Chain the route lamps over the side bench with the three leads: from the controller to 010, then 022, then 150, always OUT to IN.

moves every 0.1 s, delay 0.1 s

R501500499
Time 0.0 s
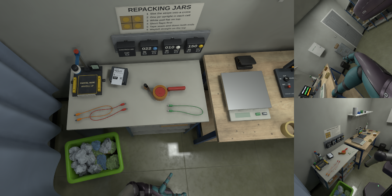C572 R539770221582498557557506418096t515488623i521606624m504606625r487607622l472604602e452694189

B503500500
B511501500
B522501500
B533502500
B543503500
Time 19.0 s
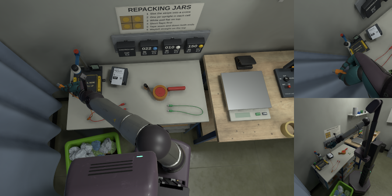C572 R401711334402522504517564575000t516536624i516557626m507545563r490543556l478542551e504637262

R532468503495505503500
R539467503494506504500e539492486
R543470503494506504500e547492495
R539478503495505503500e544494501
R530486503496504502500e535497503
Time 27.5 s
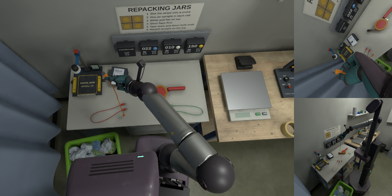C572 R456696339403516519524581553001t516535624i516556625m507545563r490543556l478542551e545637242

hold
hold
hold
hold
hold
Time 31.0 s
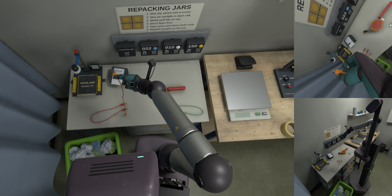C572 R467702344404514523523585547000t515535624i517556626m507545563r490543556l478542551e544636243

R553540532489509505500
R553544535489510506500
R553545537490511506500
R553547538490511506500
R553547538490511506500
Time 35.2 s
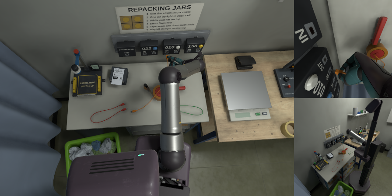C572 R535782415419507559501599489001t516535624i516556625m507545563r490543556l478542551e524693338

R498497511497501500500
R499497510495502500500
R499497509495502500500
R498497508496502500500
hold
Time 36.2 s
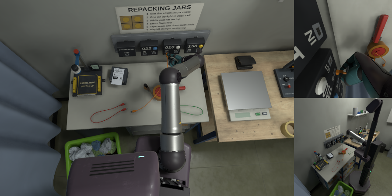C572 R534782419421511560500599483000t514535624i516556625m507545563r490543556l478542551e525696339

R498498501t500501500i500498500
R498498500t500498500i500502500
R498498499500500500500t501496500i500503499
R499498497t501491500i499508499m500500502r500499502l500499501
Rt501492500i499509499m500499505r500497503l500499502
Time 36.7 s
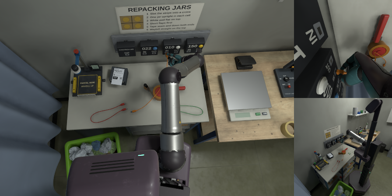C572 R534782420421511560500599483004t513533624i516560626m507545563r490543556l478542551e524695339

R501499495500502499500t501496501i499506500m500497506r500498506l501498505
R500499495501504499500m500499507r500500504l501499503
R499499493501508499500t501501500i500499500r500500503l501498505
R499499491502512498500m500501504r500500502l501499504
R499499489502515498500r500500502
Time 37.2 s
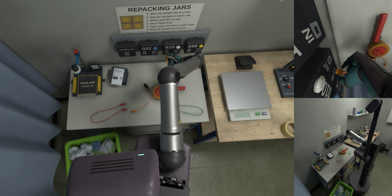C572 R534782418423511562501599483013t515527625i515568625m507543571r490541562l478540555e523693338

R498499489502515498500m500500502r500500502
R499499490502513498500m499500502r500500502l500500501
R499500492501510498500r500500502l500500501
R500500494
Rr500499501
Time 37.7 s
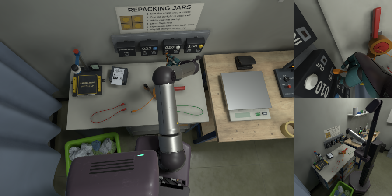C572 R534782415436511576501599486012t515527624i515567625m506543574r490541565l479539559e516686335

R500499498500502500500
hold
hold
hold
R501499499t500504500i500496500
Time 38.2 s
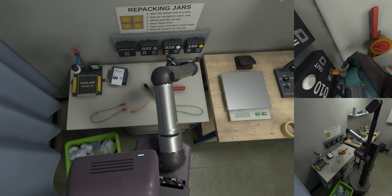C572 R533782415438512577501599486012t515527624i515567625m506543574r490540566l479539560e516686334

hold
Ri500496500
Rt500503500i500495500
Rt500503500
Rt500503500i501495500
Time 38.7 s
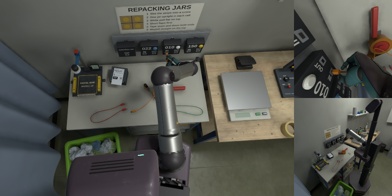C572 R533782415438512577501599485005t515532624i515562625m506543574r490540566l479539560e516686334

Rt500503500i501495500
Rt500503500i501495500
Rt499504500i500495500
Rt500504500i500499500
Rt499500500i500498499
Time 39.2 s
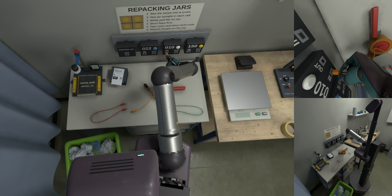C572 R534782415438512577501599485000t515536624i516556626m506543574r490540566l479539560e516686335

Rt501512496i502486495m500500499r500501499l500500499
Rt503523491i505475489m501500497r500500497l500500497
Rt504530486i506469484l501500497
Rm500500497r500500497
Rm500500497r500500497l501501498
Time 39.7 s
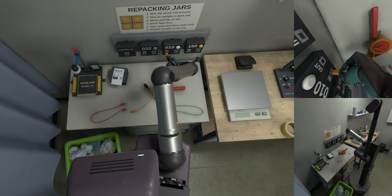C572 R534782415438512577501599485000t515538624i517553625m507543571r490540563l479539557e516686335

Rt504527488i505474487m500500497l501501498
Rt502519493i503481492m500500497r500500497l500500498
Rt502514495i502486494m500500497r500501497l500500498
Rt502516494i503484493m500500497l500500498
Rt502519493i503480492m500500497r500501497l500501498
Rt502515495i502485494m500500497l500501498
Rt501512496i498488495m500501498r500501498
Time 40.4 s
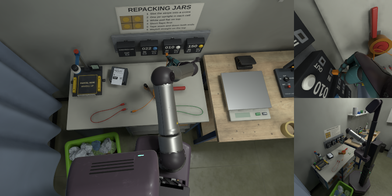C572 R534782415438512577501599485000t515538624i520552626m506543565r490541558l479540553e516686334

Rt501507498i499493497m500501500r500501500l500501500
Rm500501503r500501502l500500502
Rm500500504r500500503l501499503
Rm500499504r500499504l501499503
R500499500m500499503
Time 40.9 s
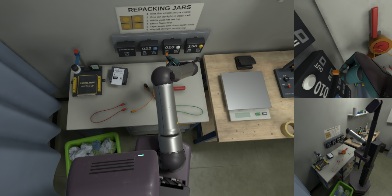C572 R534782415438512577501599485000t514538624i517553626m506544567r490542559l479540554e516686334

R501498503l500500502
R501497506r500500501
R501495509m500500501
R500495511
R500494513501500500500
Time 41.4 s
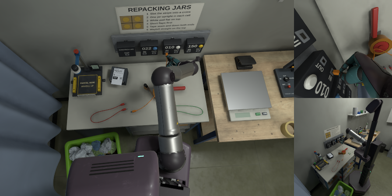C572 R534781415438512577501599485000t513539624i517553626m506543569r490541562l479540556e516686335

R499494514
hold
hold
hold
hold
R496498512
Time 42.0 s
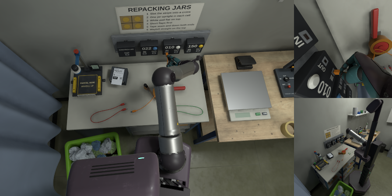C572 R535781416438513577501599484000t513541623i516555626m506543570r490541562l479540556e516687335

R496500512
hold
R495499512
hold
hold
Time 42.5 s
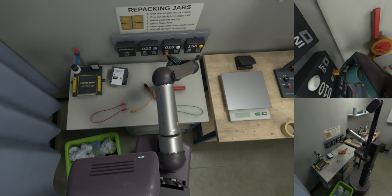C572 R535781417438513577501599485000t513541623i516555626m506543570r490541562l479540556e517688335

hold
R497497506t502504499r500500501
R497497503t502498500i500497499m500500502r500500502l500499501
R497497501t502489501i499508500m500500503l500499502
R497497499t502483501i499515500m500500504r500499503l500499503
Rt502483501i499516499r500500502l500500502
R498499498t500490500i499515499
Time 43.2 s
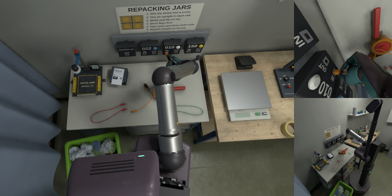C572 R534781417438512577501599485004t515532624i516560625m506543573r490541564l478539558e516687335

R502500496t500497500i500505500r500500501
R505500495i500500501
R511499493500501500500i500498500
R516496490498503500500i500498500
R517486482495508500500
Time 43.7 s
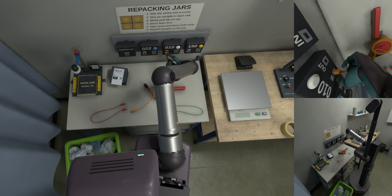C572 R535781417438512577501599486019t515523624i515571626m506543574r491540566l478539559e517687335

R515475474492514500500
R508467466488521501500
R501465461486527501500e465453463
R493472462484530502500e459458461
R487483465482532502500e458467462
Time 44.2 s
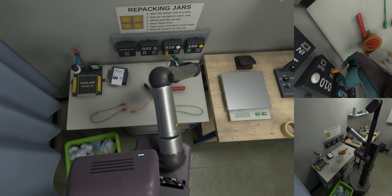C572 R540773408453520586497597475019t515523624i515571626m506543574r491540566l478539559e512675328

R483494470481534503500
R480501474481534503500
R479505476482535504500
R478507477482534505500
R478507478482535505500
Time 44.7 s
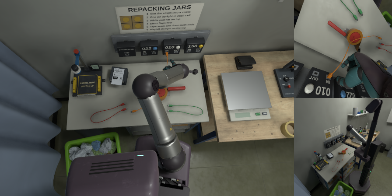C572 R535771397491541591479588458019t515523624i515571626m506543574r491540566l478539559e496665315

R478508478482535506500
R479508479482535507500
R479508479482535508500
R480508479483535509500
R481508479483535509500
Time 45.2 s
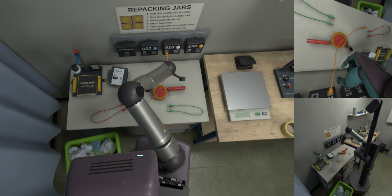C572 R527775388524562575452575454019t515523624i515571626m506543574r491540566l478539559e483668309

R481508480483535509500
R481508480484535510500
R481508480484534511500
R482508480485534512500
R482509480485534512500
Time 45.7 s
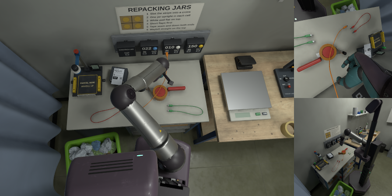C572 R520779380543579543425558468019t515523624i515571626m506543574r491540566l478539559e476674308

R483509481486535513500
R483509480486535514500
R484509481487534514500
R484510480487534515500
R485512479488534515500e506506510
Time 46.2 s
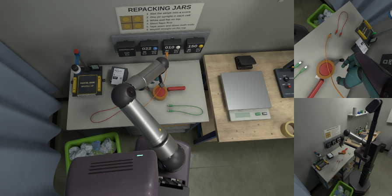C572 R513783372540591508408540497019t515523624i515571626m506543574r491540566l478539559e477677311

R485516478489534516500
R485521477489534516500
R486526476490534516500
R485529474490534517500
R486530473491534517500
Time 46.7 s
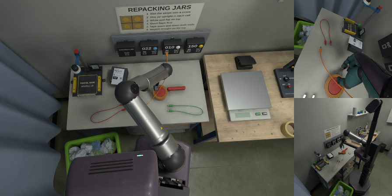C572 R505791362514597478410522538019t515523624i515571626m506543574r491540566l478539559e481679316

R486531473492534517500
R486532472493534517500
R486532472494534518500e514517519
R486532471495534518500e516522521
R486533471495534519500e515527523
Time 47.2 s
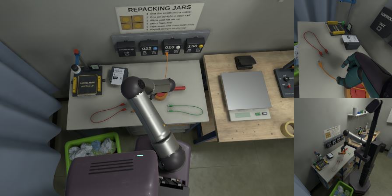C572 R499802352484594470429510570019t515523624i515571626m506543574r491540566l478539559e485682322

R486534472496534518500e516532524
R486535473496533518500e516538525
R487535478497531516500e515543523
R488535482498528515500
R490531488499522512500
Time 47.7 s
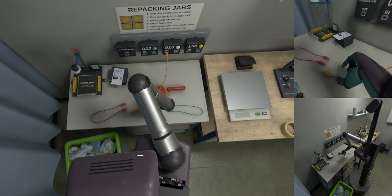C572 R491815343450584479464502593019t515523624i515571626m506543574r491540566l478539559e491695330

R493524492499516509500
R496515495500510505500
hold
hold
hold
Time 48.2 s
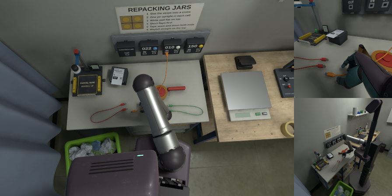C572 R488824340438578490485500599019t515523624i515571626m506543574r491540566l478539559e495707335

hold
hold
R497501498t500504499i500495499l501500500
R493503497500499500500t501518495i502481495m500500498r499500498l501500499
R485506495t500506499i500493499m500501500r499500500l501500500
R480510493t502519494i503482494m500500498r500500498l500500498
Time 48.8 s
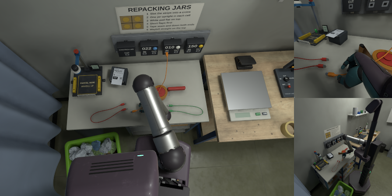C572 R487825340438578490485500599004t516532622i516560623m506543573r490540565l479539559e495707335

R477512492t500498501i500502501m500500501r500500501l500500501
R477514492t501511497i501490496m500500498r500500498l500500499e483512494
R482515494t498488504i497513504m500500502r500500502l500500501e487513496
R488515495t499490503r500500501l500500501
R494513497
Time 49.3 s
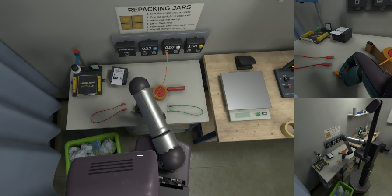C572 R478830337438578490485500599005t515533623i515562624m507543574r490540566l478539559e489712334

R498510498t500495501
R500506499
hold
hold
hold
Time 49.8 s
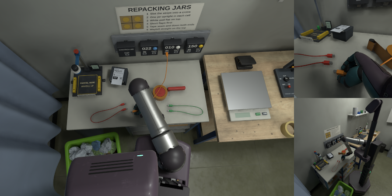C572 R477833337438578490485500599012t515528624i515566625m507544575r490540566l478539560e489714334

hold
Rt500505500i501495500
hold
Rt500505500
Rt500504500i500495500
Rt500504500i500496500
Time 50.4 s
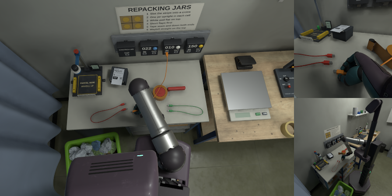C572 R477833337438578490485500599005t515532624i516561625m507544575r490540566l478539560e489714334

Rt500504500i500496500
Rt500506498i501494498m500500499
Rt501517494i503483494m500500497r500500498l501500498
Rt503528488i505473487r500500497
Rt504530487i506471486m500500497l501500497
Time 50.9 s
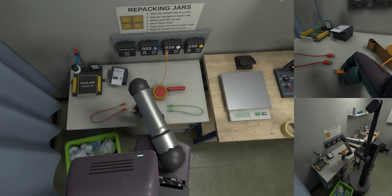C572 R477833337438578490485500599001t515535624i516558625m507544573r490540565l479539559e489714334

Rm500500497r500500497
Rm500500497r500500497l501500498
Rm500500497l500500498
Rm500500497r500500497l500500498
hold
Rm500500497r500501497l500501498
hold
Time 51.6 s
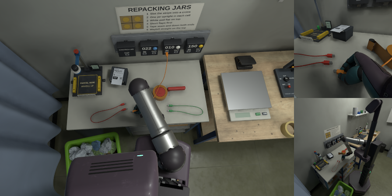C572 R477833337438578490485500599000t515536624i516557625m507544567r490540559l479540554e489714334

R501497499m500500497r500501498l500501498
R501492499499501501500
R501483499497503502500
R501473500495505504500m500501498r499501499l500501499
R501464503491508506500e511461498
R501460509488512509500e516454498
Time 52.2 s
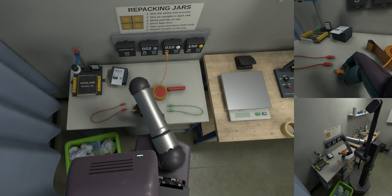C572 R477829337436576490487502599000t515536624i516557625m507544564r490541557l478541552e490710334

R500458517484516511500r500502499
R499459526480519514500
R498460532478521516500
R498460536476523517500
R497460537476524517500
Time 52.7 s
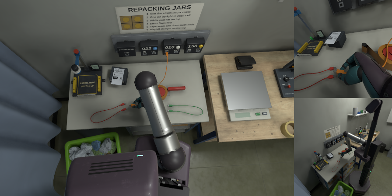C572 R476814344424564489505522597000t515536624i516557625m507545563r490543556l478542551e499692333

R497460537475524517500e535457488
R497461537475524517500
R497461537475524517500
R497461537475524517500
R496460537476524517500
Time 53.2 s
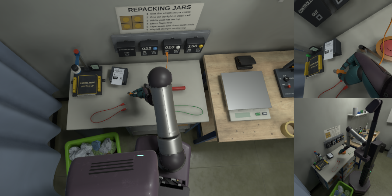C572 R474798359409542499525555579000t515536624i516557625m507545563r490543556l478542551e514676329

R496460536475524517500
R495460536475524517500
R495462534476523516500
R496465532478522515500e543490490
R496470528480520513500e561503494
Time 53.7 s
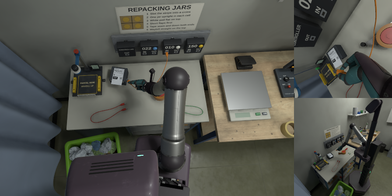C572 R472783374404524518529583548000t515536624i516557625m507545563r490543556l478542551e528666323

R497476526482518512500e586524500
R497479527484517512500
R498481529485517512500
R497488534484517512500e571564509
R495500539483518513500e544564514
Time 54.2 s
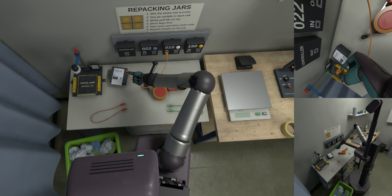C572 R470774385408515536523595519000t515536624i516557625m507545563r490543556l478542551e557675323

R494511542483517513500e520558518
R493520542484515512500e504551520
R494521539488512509500
R496519534491508506500
R497513526495505504500e491525512
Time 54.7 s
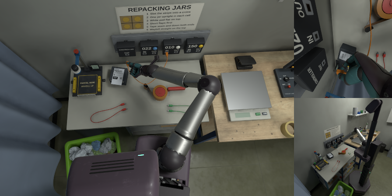C572 R469778402416511553509599495000t515536624i516557625m507545563r490543556l478542551e567696329

R499509519
R500505511499502501500
R500502505
hold
hold
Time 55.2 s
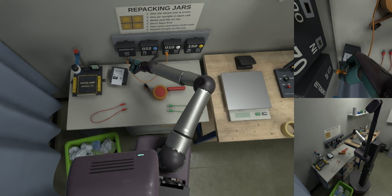C572 R468782410418510556505599490000t515536624i516557625m507545563r490543556l478542551e565702332

hold
R500499501
R499499503500501500500
R499499506499501499500e491496503
R499499508499502499500
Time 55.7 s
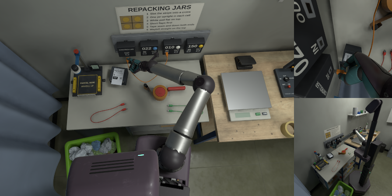C572 R468782411418511557506599489000t515536624i516557625m507545563r490543556l478542551e563702333

R499498511498502499500
R499498511497502499500
R499498511495502499500
R498497510495502500500
R499497509495503500500
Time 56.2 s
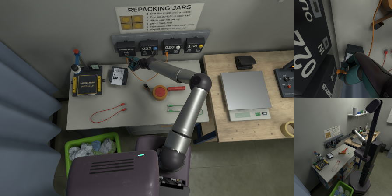C572 R467782414420514558507599485000t514536624i516557625m507545563r490543556l478542551e560701334

R500497509496503500500
R500497508
hold
hold
hold
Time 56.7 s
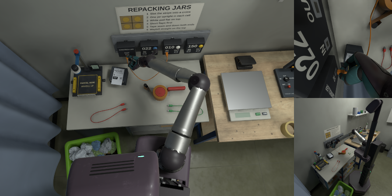C572 R467782416421517559507598480000t513537624i516558626m507545563r490543556l478542551e559702334

R499497503t506527488
R500497502t504519492i504479490m500500502r500499502l501499501
R500497501t503503498i501495497m500499504r500499504l501497503
R500498500t502491501i499506500m499498509r500496507l501498507
R500498500t502489501i499507500m499499506r500498508
Rt502488502i499507500
R500499496501502500500t501495501m500500502l500500502e494491500
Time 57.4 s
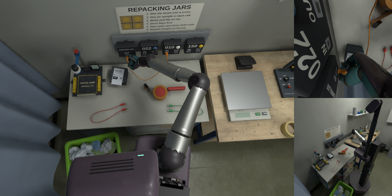C572 R467781416421517559506598481007t515532624i515563625m506543570r490540563l479539557e558701335

R500499493501504500500t500499500i500501500m500500502e489485500
R499500490502508501500m500500502r500500501l500500501e479472499
R499500488503512501500m500500502
R498501486504514501500m500500502
R499500486504515501500
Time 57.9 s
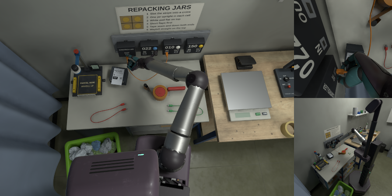C572 R466781414425515564505598482013t515527624i515567625m506543572r490540566l479539559e553694334

R500500488504514501500
R501499491503511501500e467478495
hold
hold
hold
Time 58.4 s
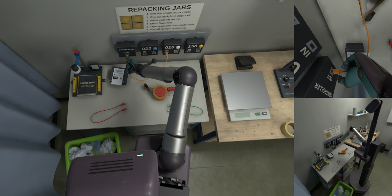C572 R466782411437511576501599486013t515527624i515567625m506543574r490540566l479539559e539682333

hold
hold
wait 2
R500499499t500504500i500495500
R499499499
Rt500504500i500495500
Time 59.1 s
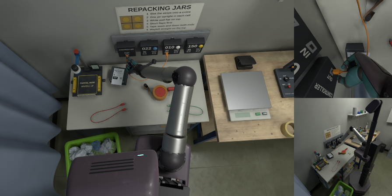C572 R466782411437511577501599486010t515529624i515565626m506543574r490540566l479539559e538682332

Rt500504500i500495500
Ri501495500
Rt500504500i501495500
Rt500504500i501494500
Rt500504500i500499500
